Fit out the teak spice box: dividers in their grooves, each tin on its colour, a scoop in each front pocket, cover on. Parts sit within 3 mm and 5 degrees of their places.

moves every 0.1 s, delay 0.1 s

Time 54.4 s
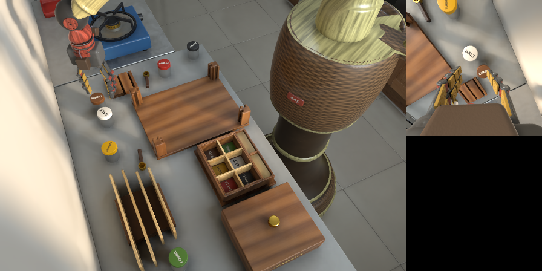C555 R416705438501600500400501508068e506578448

R486509510
R497509503
R502505500
hold
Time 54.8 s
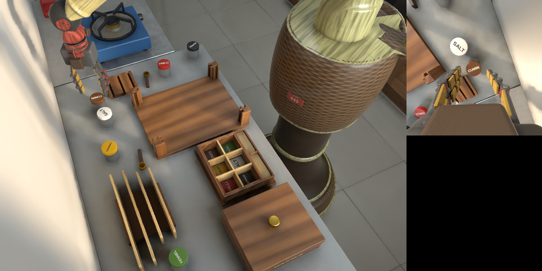C555 R411710441500600500400500502068e502587451

hold
hold
hold
hold
R503498499
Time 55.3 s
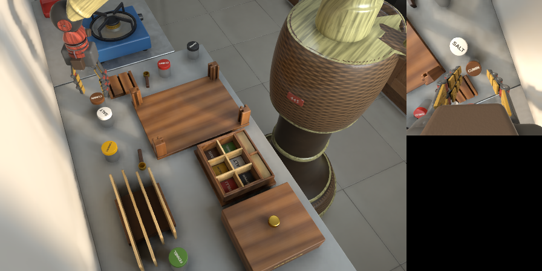C555 R411710442500600500400500503068e502587451

R504497498
hold
hold
hold
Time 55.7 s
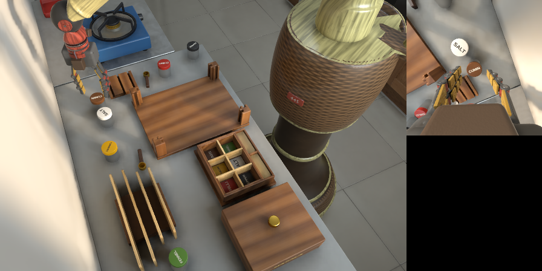C555 R411710441500600500400500503068e503586450

hold
R501502499
R502507498
R502513499
R501515499500500500470
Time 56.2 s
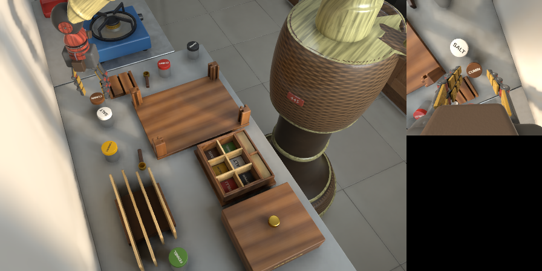C555 R411712441500600500400500503068e502588450

R501513500
R502507500
R502501500
hold
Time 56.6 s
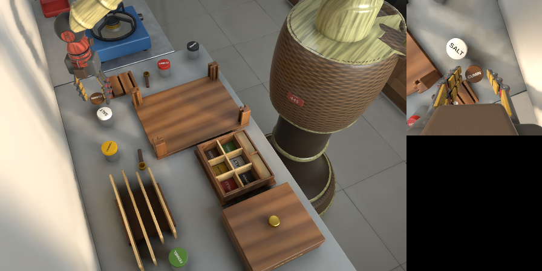C555 R411718440500600500400500503067e501593450

hold
hold
hold
hold
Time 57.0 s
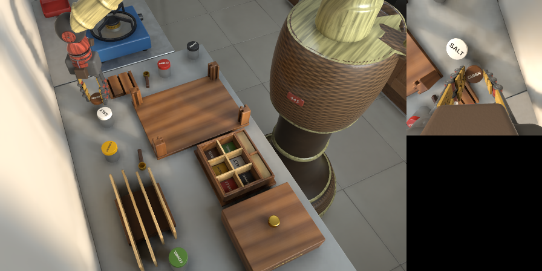C555 R411718440500600500400500503047e501593450

R502490500
R503479500
R506463498500501500500
R513454494500503500500
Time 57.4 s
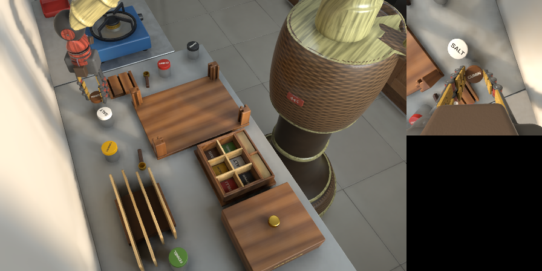C555 R411715440500600500400500503046e502589450

R524454488500504500500
R534461483500504499500
R542473478500504499500
R546483476500505499500
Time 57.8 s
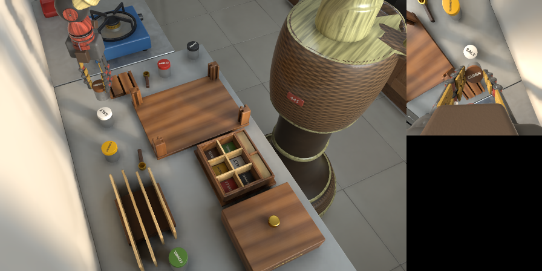C555 R419699437499600500400499507046e510570448

R549491475500505499500
R549495475500504499500
R549497474500504499500
R549498475500504499500
